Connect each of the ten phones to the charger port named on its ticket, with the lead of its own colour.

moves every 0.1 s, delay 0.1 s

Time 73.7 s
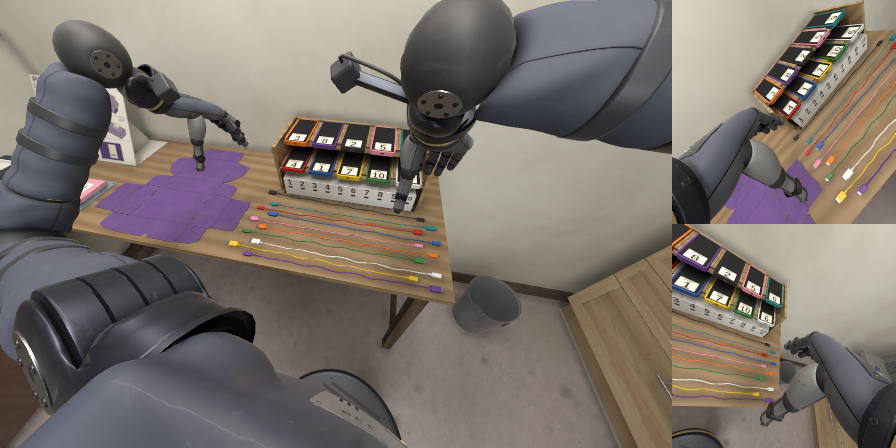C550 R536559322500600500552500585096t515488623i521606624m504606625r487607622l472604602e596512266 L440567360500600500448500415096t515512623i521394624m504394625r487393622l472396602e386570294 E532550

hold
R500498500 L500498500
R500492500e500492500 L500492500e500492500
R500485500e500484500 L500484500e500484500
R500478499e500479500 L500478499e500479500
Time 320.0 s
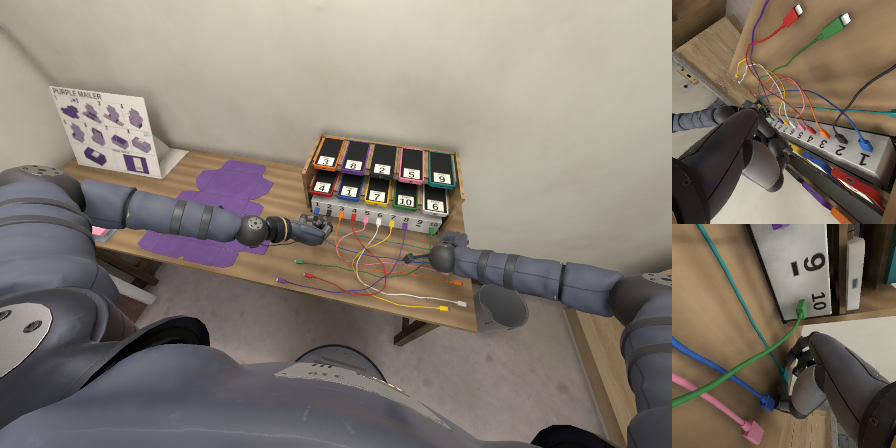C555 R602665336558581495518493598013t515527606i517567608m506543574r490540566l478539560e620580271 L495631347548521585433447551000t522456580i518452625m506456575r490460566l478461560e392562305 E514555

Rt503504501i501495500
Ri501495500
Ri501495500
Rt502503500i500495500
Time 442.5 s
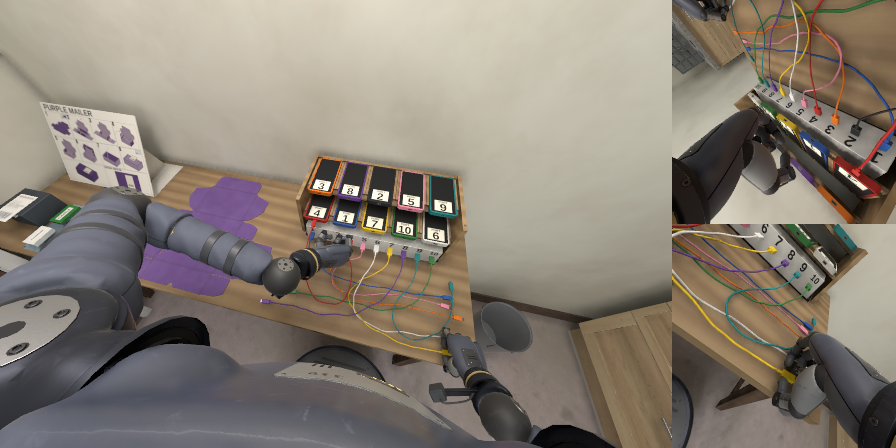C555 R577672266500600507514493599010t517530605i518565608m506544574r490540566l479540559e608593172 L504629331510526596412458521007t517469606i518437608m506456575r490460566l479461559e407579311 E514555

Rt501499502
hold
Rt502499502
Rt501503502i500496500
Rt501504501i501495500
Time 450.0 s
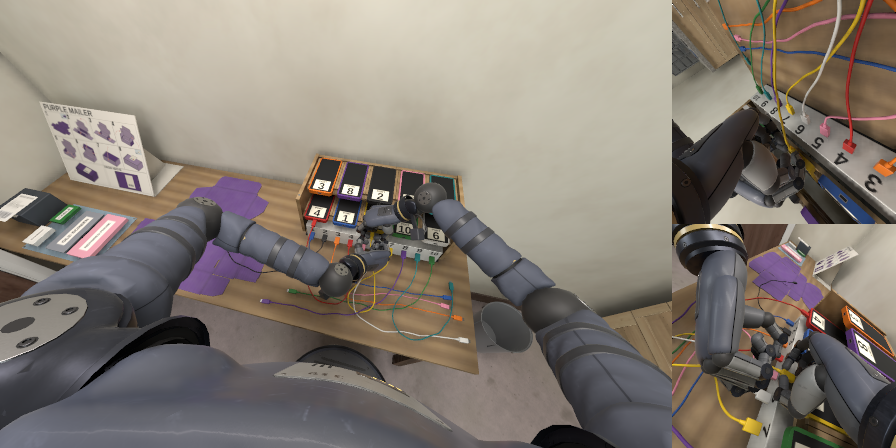C555 R531646339493600493403495524001t517535606i518557608m506545564r490543556l478541551e600600273 L530642335510526596412458520007t517469606i518437608m506456575r490460566l479461559e433592317 E514555

hold
hold
hold
R502499501
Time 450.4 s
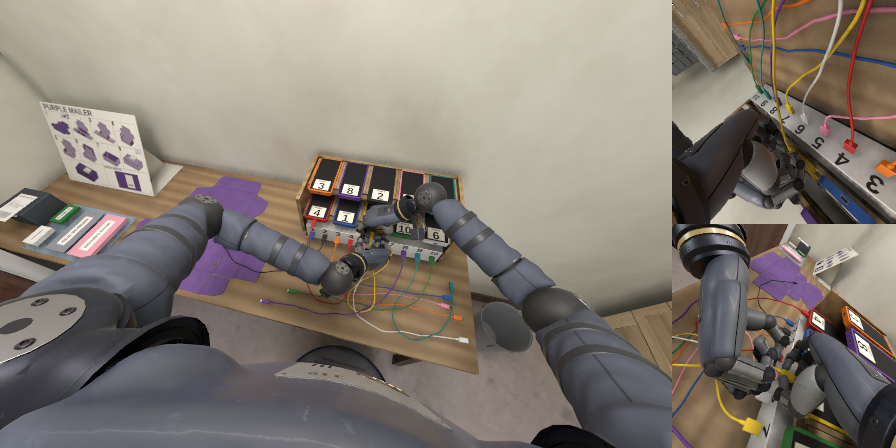C555 R531646339493600493403495524001t517535606i518557608m506545564r490543556l478541551e600600273 L531642336510526596412458520007t517469606i518437608m506456575r490460566l479461559e434591317 E514555

R501499499 L500501501
R501499499
R501499499
R502499500
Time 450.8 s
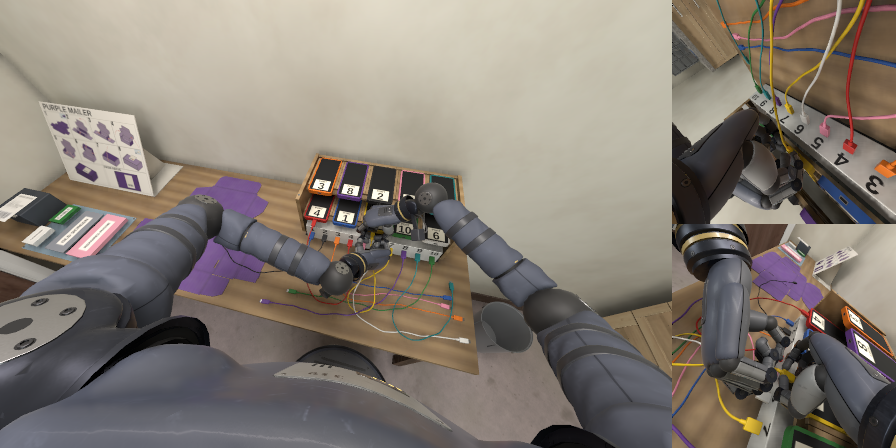C555 R531646338493600493403495525001t517535606i518557608m506545564r490543556l478541551e601600272 L530642335510526596412458521007t517469606i518437608m506456575r490460566l479461559e434591317 E514555

R501499502
R501499503
hold
R502500503
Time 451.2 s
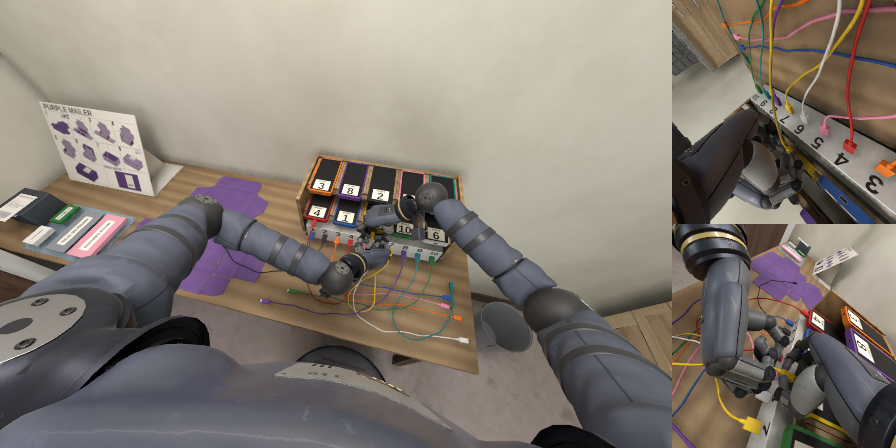C555 R531645339493600493403495525001t517535606i518557609m506545564r490543556l478541551e601600273 L530642336510526596412458520007t517469606i518437608m506456575r490460566l479461559e434591317 E514555

R502500503
hold
hold
hold
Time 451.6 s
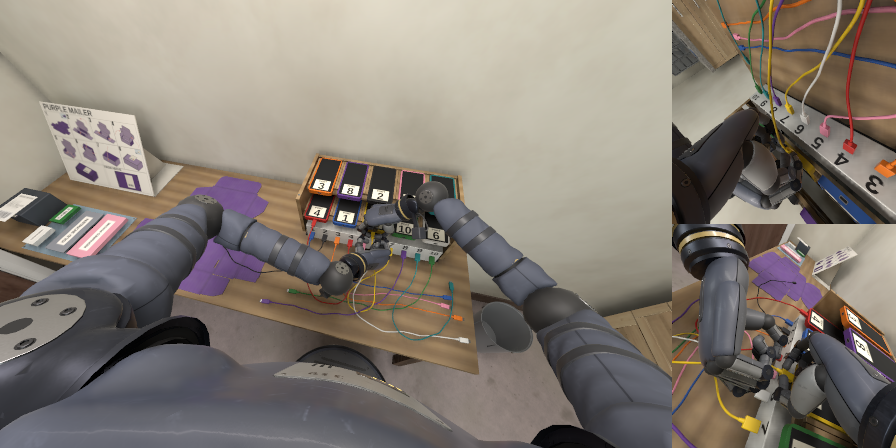C555 R531645339493600493403495525001t518535606i518557609m506545564r490543556l478541551e601600273 L530642336510526596412458520007t517469606i518437608m506456575r490460566l479461559e434591317 E514555

hold
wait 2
R501501502 L501502504
R501501503 L502503507
L502503507
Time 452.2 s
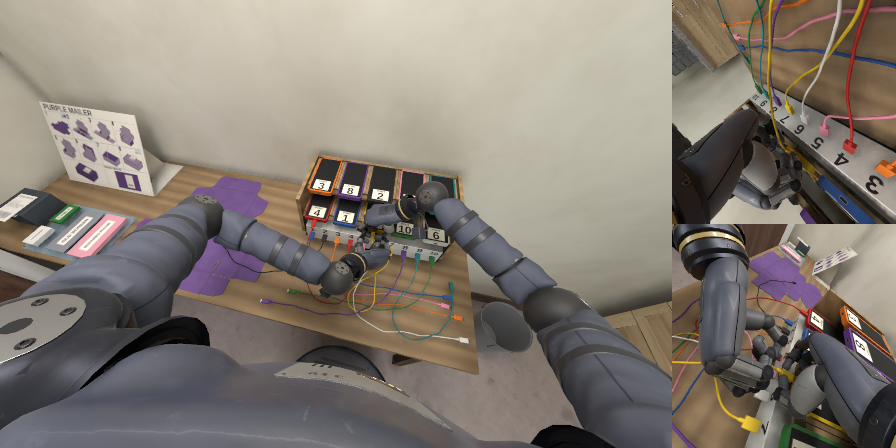C555 R531645339493600493403495525001t518535606i518557609m506545564r490543556l478541551e601600273 L531642336510526596412458520007t517469606i518437608m506456575r490460566l479461559e434591317 E514555

R502500503 L501502506
R502501504 L501502505
L501501504
hold
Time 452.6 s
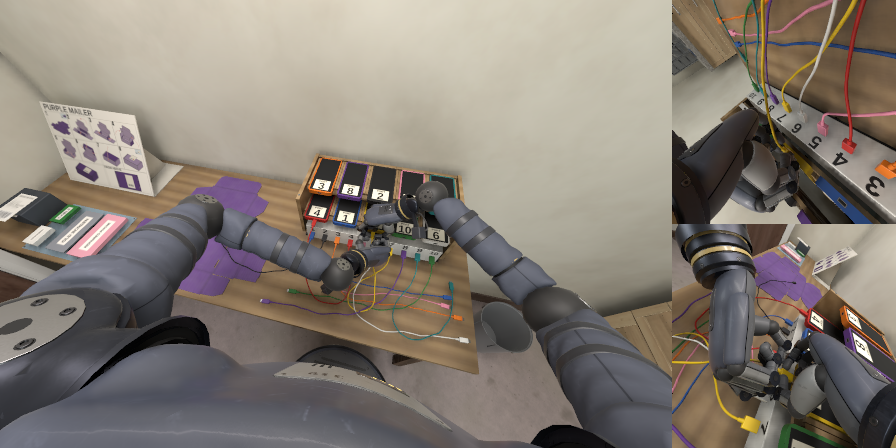C555 R531645340493600493403495525001t518535606i518557609m506545564r490543556l478541551e600600273 L531643339510526596412458520007t517469606i518437608m506456575r490460566l479461559e434591318 E514555

hold
hold
Rt501520487i505479484m500501499l500501500
L500501502
L501501502
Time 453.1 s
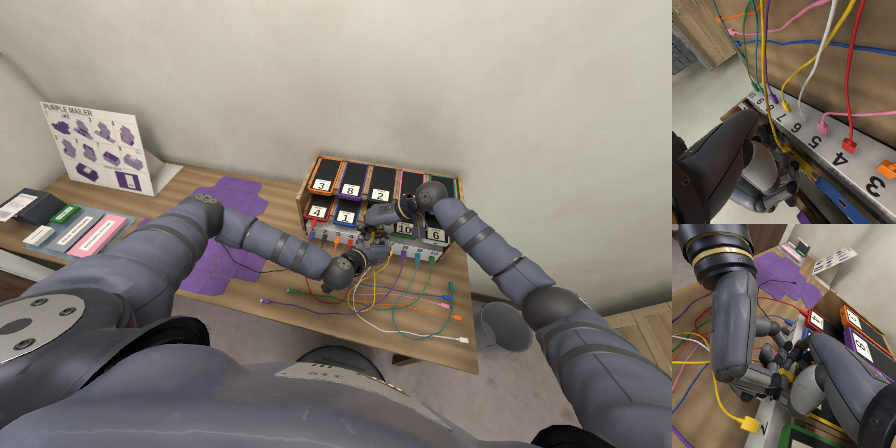C555 R531645340493600493403495524001t518535606i518557608m506545563r490543556l478541551e600600274 L531643339510526596412458520007t517469606i518437608m506456575r490460566l479461559e435591318 E514555

L501501502
hold
hold
Lt500495500i500505500
hold
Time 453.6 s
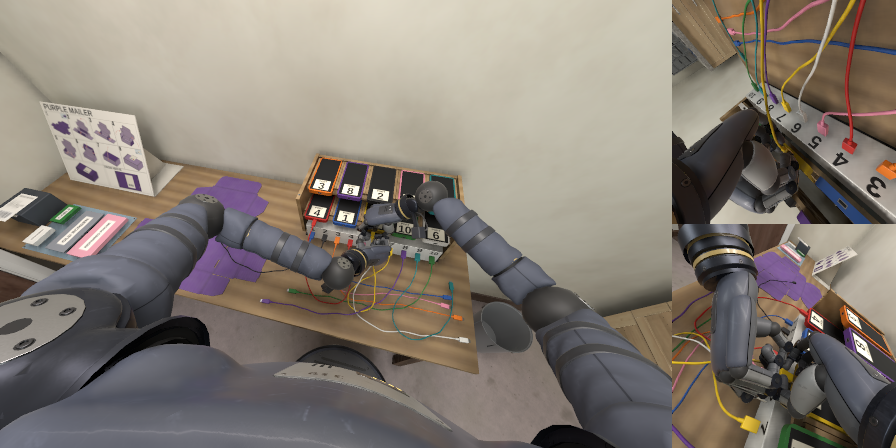C555 R531645340493600493403495525002t518535606i519557608m506546563r490543556l478542551e600600274 L531643339510526596412458520007t517469606i518438608m506456575r490460566l479461559e435591318 E514555

Li500505500
Li500499500
Li500499500
Lt500499500
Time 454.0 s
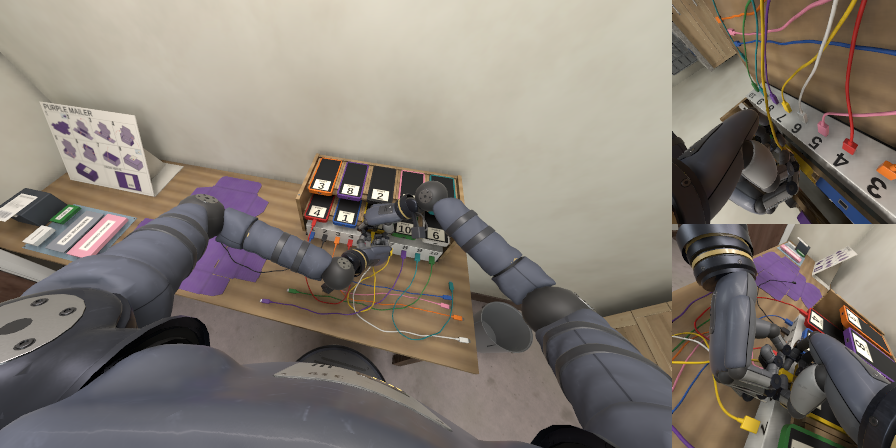C555 R531645340493600493403495525002t518535606i519557608m506546563r490543556l478542551e600600274 L532643339510526596412458521000t517464606i518441608m506456575r490460566l479461559e435591318 E514555

Lt500498500
Lt500497500
hold
Lt500497500
hold
Lt500497500
hold
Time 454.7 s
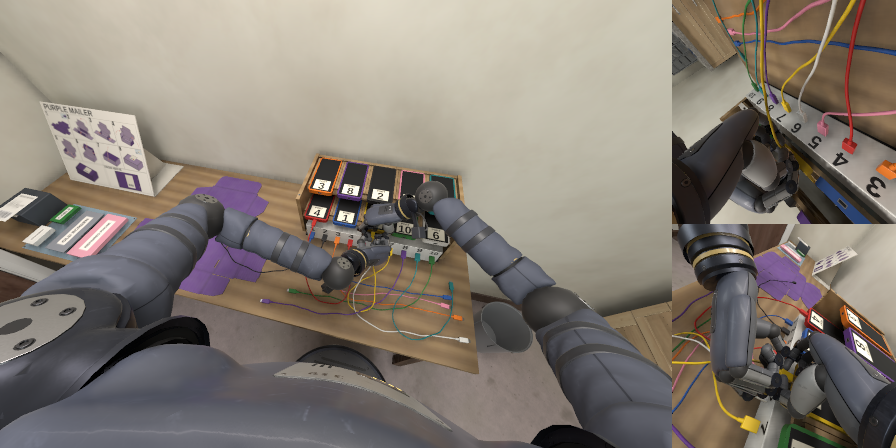C555 R531645340493600493403495525002t518535606i519557608m506546563r490543556l478542551e600600274 L531643339510526596412458520000t517460606i518440608m506456575r490460566l479461559e435591318 E514555

Lt500497500
hold
Lt500497500
Lt500497500
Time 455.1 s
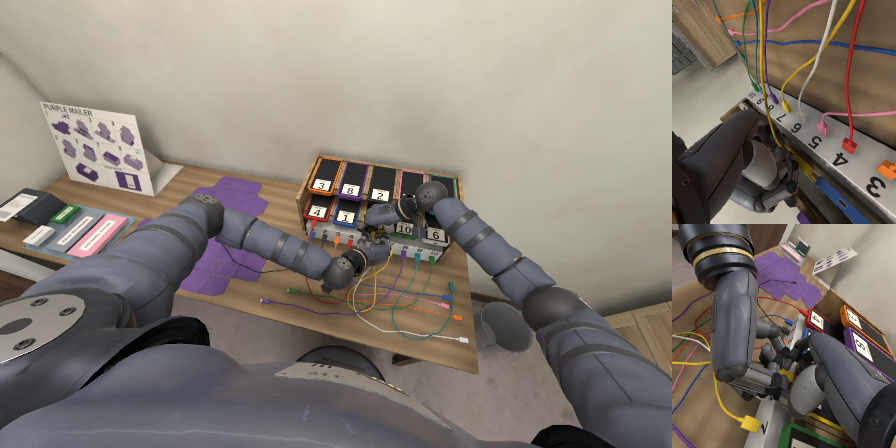C555 R532645340493600493403495525002t518535606i519557608m506546563r490543556l478542551e600600274 L531643339510526596412458520000t517458606i518439609m506456575r490460566l479461559e435591318 E514555

Lt500497500
Lt500497500
Lt501498498i501505498
Lt502490493i502513493m500500497r500500498l500500498
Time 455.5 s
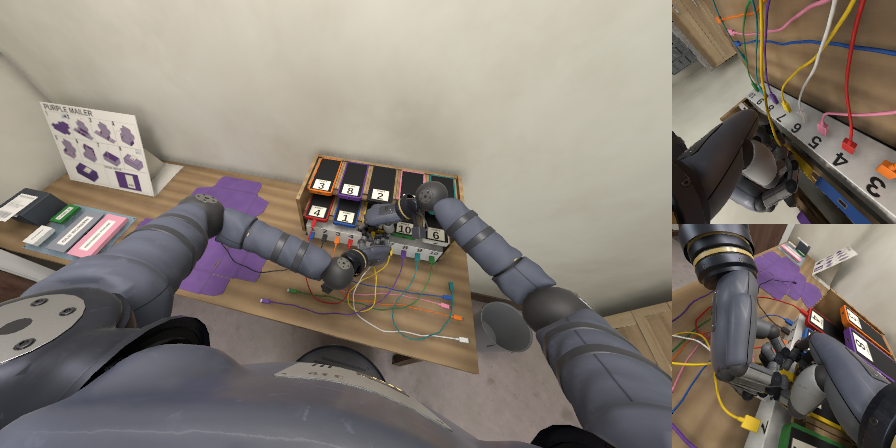C555 R532645340493600493403495524002t518535606i519557608m506546563r490543556l478542551e600600274 L531643339510526596412458521000t517457607i518438609m506456575r490460566l479461559e435591318 E514555

Lt504483487i504519488r500500497
Lt504481485i505521486m500500497r500500497l501500497
R501501504 L499500502500499500500m500500497r500500497l501499497
Lt503483487m500500497r500500497
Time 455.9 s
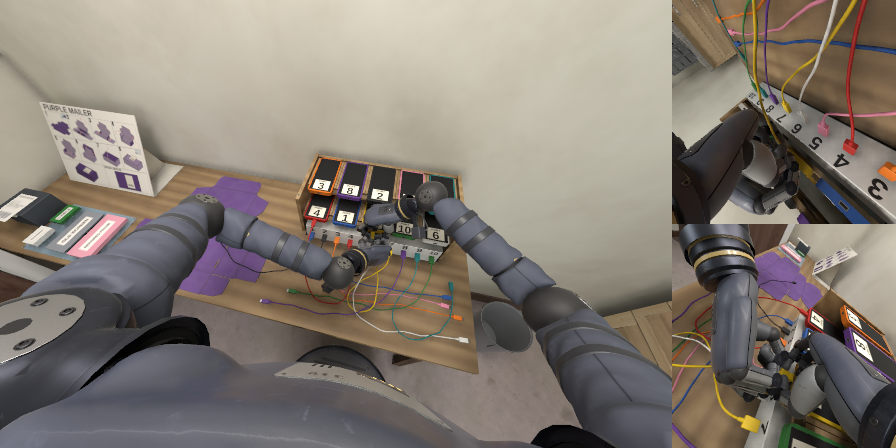C555 R531645340493600493403495524002t518535606i519557608m506546563r490543556l478542551e600600273 L532643339510526596412458521000t518454604i518441608m507456571r490460563l479461556e434591318 E514555

R502501504 Lm500500497r500500497l500499498
L499500502m500500497r500500497l500500498
L499500504m500500497l500500498
L499500506m500500497r500499497l500499498
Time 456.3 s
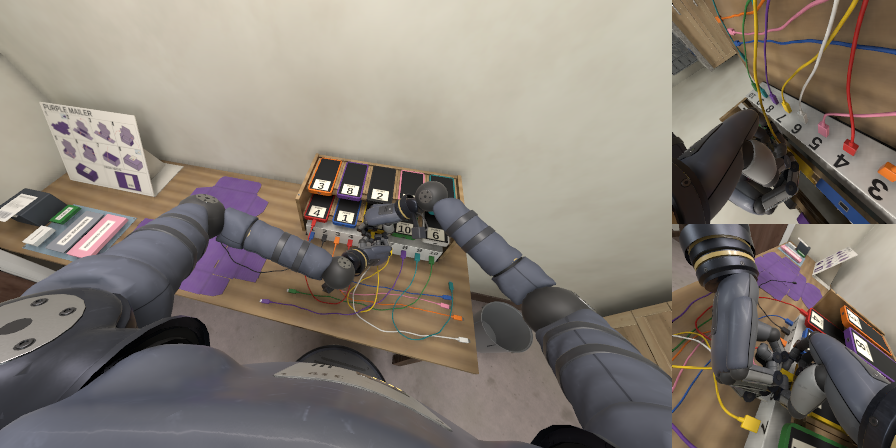C555 R531645340493600493403495524002t517535606i519557608m506546563r490543556l478542551e600600274 L532643339510527596412458521000t518453604i518441608m507456567r490460559l479460553e435591318 E514555

L499500508m500500497l500499498
R501501504 L499500510
L499500511t503484489i504519488m500499498r500499499l500499499
L498500512
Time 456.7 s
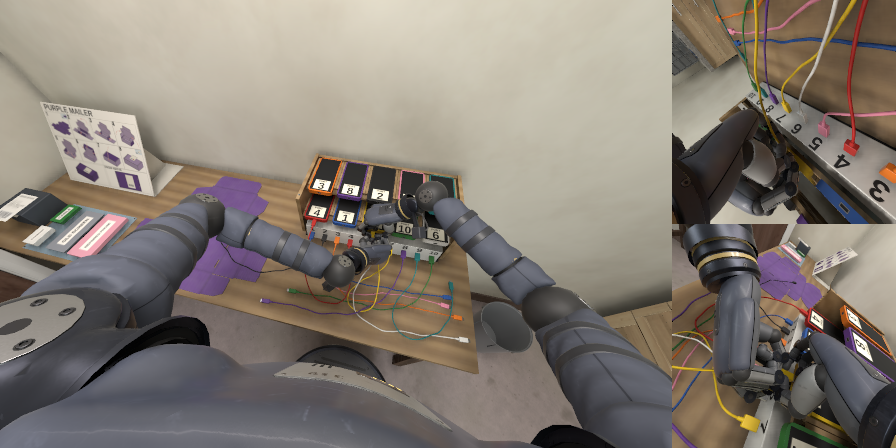C555 R532646340493600494403495524002t516535606i519557609m506546563r490543556l478542551e600600274 L532644340510527596412458522000t518453603i518441607m507456564r490459557l478459551e435590318 E514555

L498500513t503486491r499498499
L497499513
Li504520487
hold
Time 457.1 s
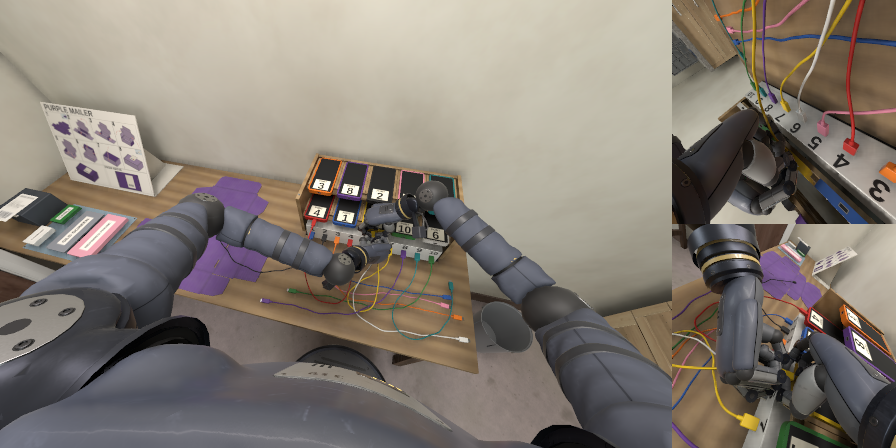C555 R532646341493600494403495524001t514535606i519557609m506546563r490543556l478542551e600600274 L532644341511527596412458522000t517451601i519440608m507455563r490457556l478458551e435590319 E514555

hold
hold
hold
R499502503
hold
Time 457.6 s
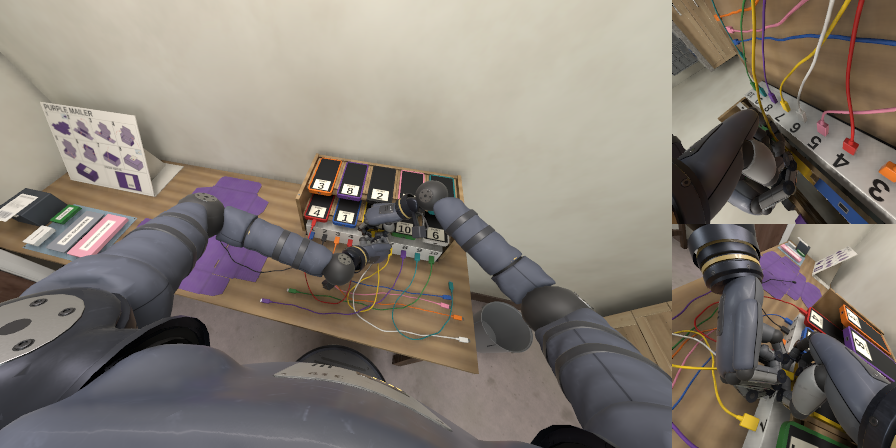C555 R532646341493600494403495524001t514535606i519557609m506546563r490543556l478542551e600600274 L532644341511527596412458522000t517450601i518440608m507455563r490457556l478458551e434590318 E514555

R499501503
hold
hold
hold
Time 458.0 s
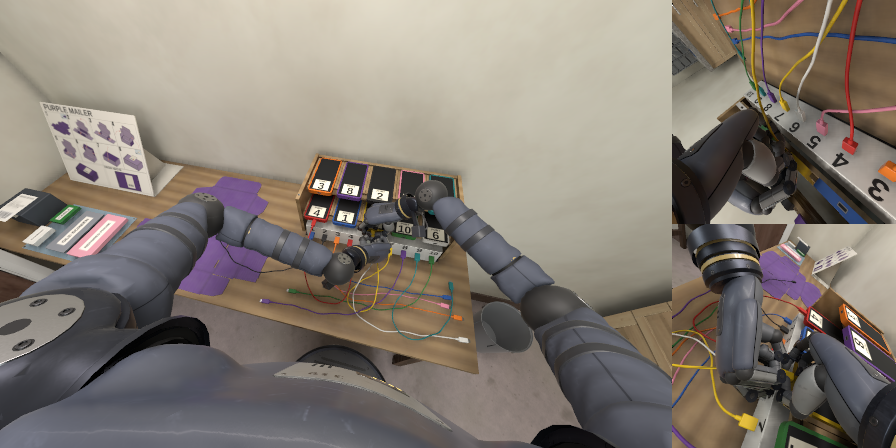C555 R532646341493600494403495524001t514535606i519557609m506546563r490543556l478542551e600600274 L532644342511527596412458522000t518450601i518440608m507455563r490457556l478458551e434590318 E514555

hold
hold
hold
hold
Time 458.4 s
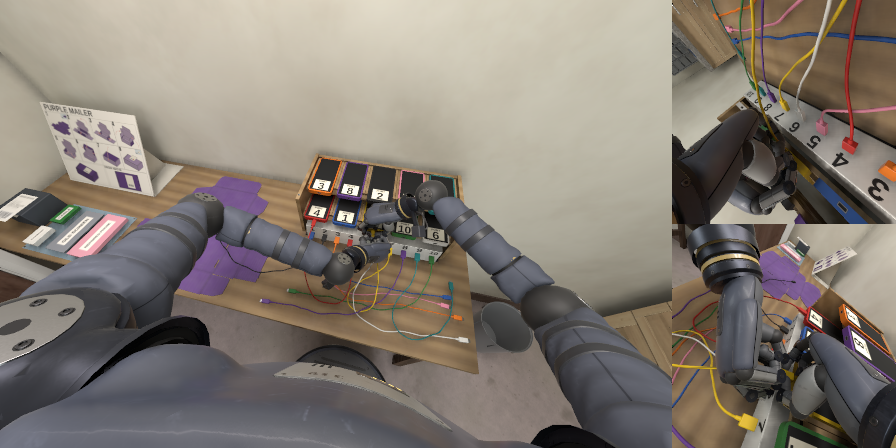C555 R532646341493600494403495524001t514535606i519557609m506546563r490543556l478542551e600600274 L532644342511527596412458522000t518451601i518440608m507455563r490457556l478458551e434590318 E514555

hold
hold
hold
hold
hold
hold
Rt507520487
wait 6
R499501501
L498499511
R498501501 L498499512
L497499513
R497501501 L497499514
L497499514
L497499515
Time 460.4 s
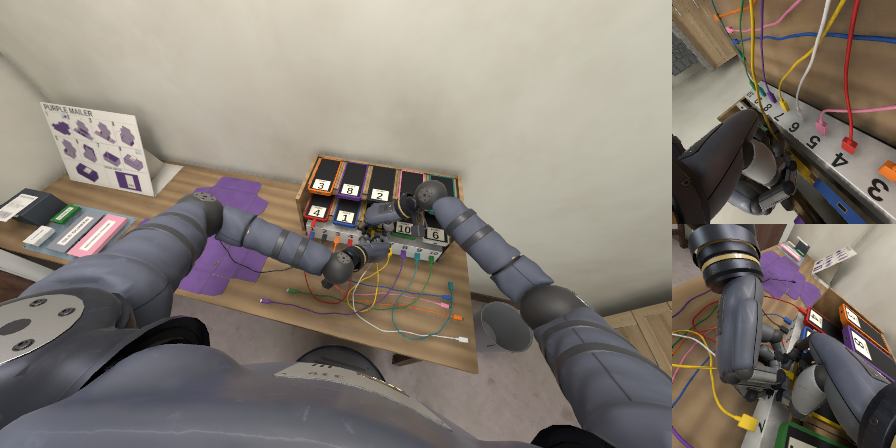C555 R531646341493600494403495525001t514535606i519557609m506546563r490543556l478542551e599600275 L532644342511527596412458522000t518451601i518440608m507455563r490457556l478458551e434590318 E514555

hold
Rt507521486i504480485
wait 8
L497499509t502490495i504519489m500500501
R498501501 L497498504t500505505i502507495m500501504r500501502l500501501
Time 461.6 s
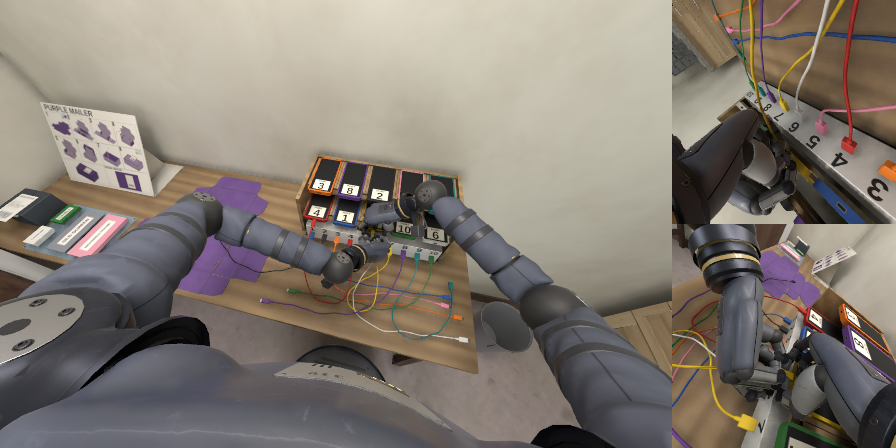C555 R531646341493600494403495525001t515535606i519557609m506546563r490543556l478542551e599600275 L532644342511527595412458522000t518450600i518439608m507455563r490457556l478458551e434590319 E514555

L498498499t498523508i499491499m500501506r500502506l501501504
R499501501t507521486 L499498495t497529505i498484500m500502508r501503507l501502505
L500499495t497529503i497482501m500501507r500501507
L500500495t499519501i499491500m500500505
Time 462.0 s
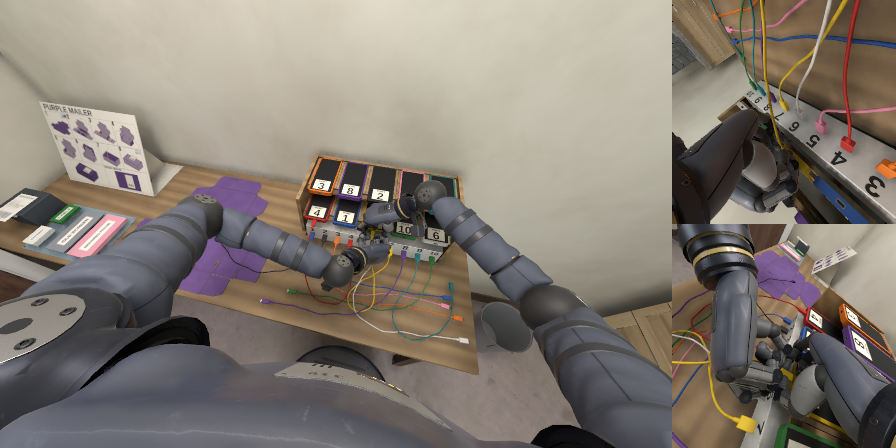C555 R531646341493600494403495525002t517535606i519557609m506546563r490543556l478542551e599600274 L531643340510526596412458521002t517463606i518435607m507456568r490459560l478459554e434591317 E514555

Lt501506500r500500502l500500502e502498501
R501499500 Lt501499499r500500502
Lr500500501l500500502
hold
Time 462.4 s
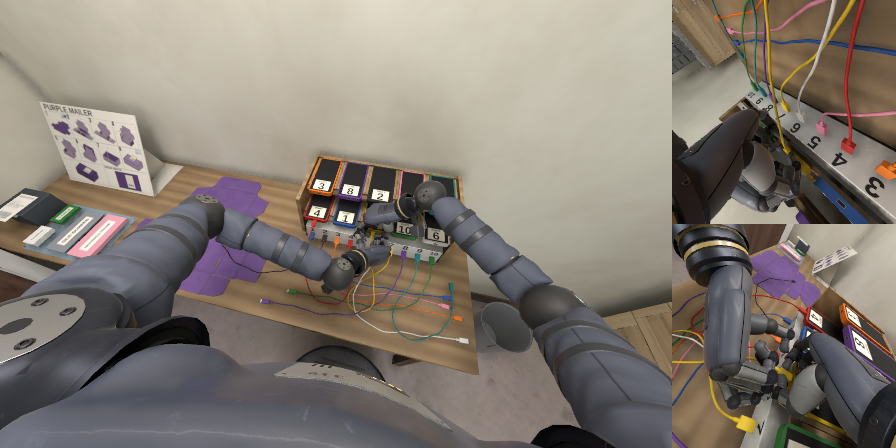C555 R531646341493600493403495525002t520535606i519557609m506546563r490543556l478542551e599600274 L531644339509526596412458520030t516485607i516422607m507457574r490460566l478460557e435591317 E514555

hold
Ll500501501
L501499499
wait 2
L500500499
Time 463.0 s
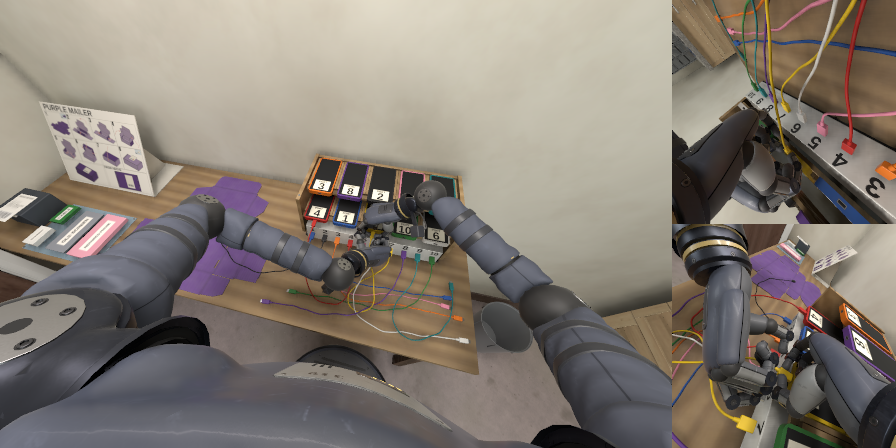C555 R531646341493600493403495525002t520535606i519557609m506546563r490543556l478542551e599600274 L531643339509526596412458520029t516483607i516422607m507457574r490460566l478461559e435591317 E514555

Ll501500500
hold
Rt501511494i502489493
Rt500499500i500499500
Rt500498500i500502500
R499500500t500497500i498503500
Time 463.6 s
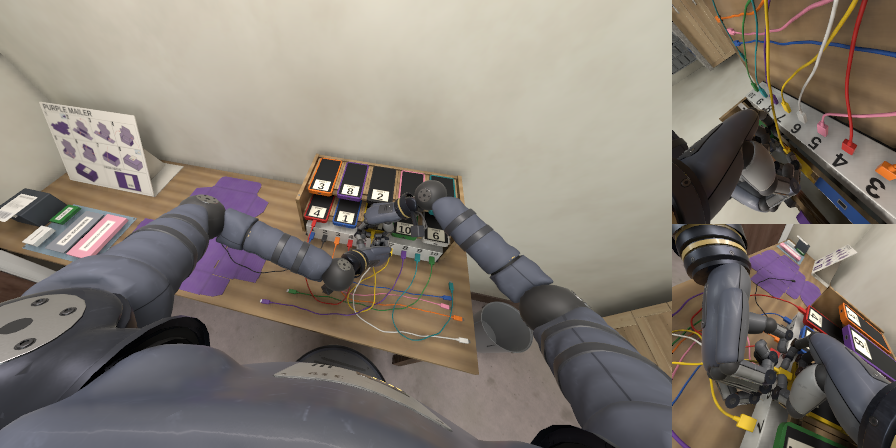C555 R532646341493600493403495525002t520534606i521556609m506546563r490543556l478542551e599600274 L531643338509526596412458520029t516483607i516422607m507457574r490460566l479461559e435591317 E514555

Rt500496501i499504500
Rt499493501i498509499m500499503r500499502l500499501
Rm500499506r500500504l501498505
Rt499498499i499504499r500499504l501499503
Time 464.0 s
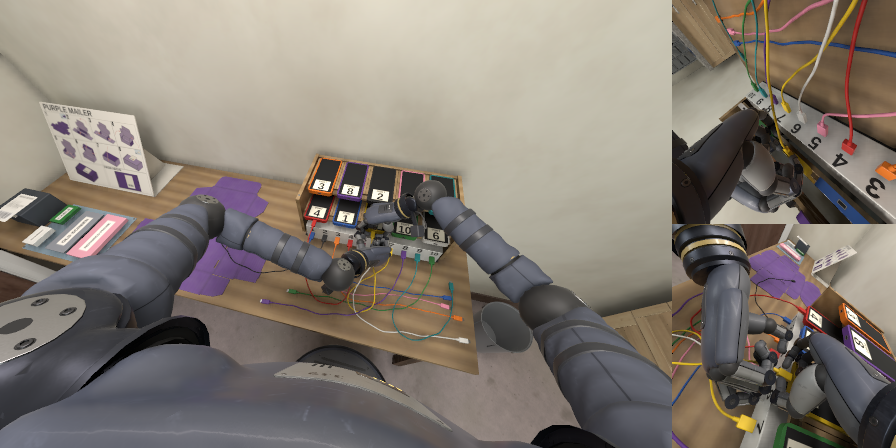C555 R531646341493600493403495525010t519529607i519563609m506545563r490543557l478542551e599600274 L531643338509526596412458520029t516483607i516422607m507457574r490460566l479461559e435591317 E514555

Rt498501499m500500506l501498503
Rm500499505r500497504l501498503
Rm500499505r500498504 L500499498
Rr500499504 L499498495
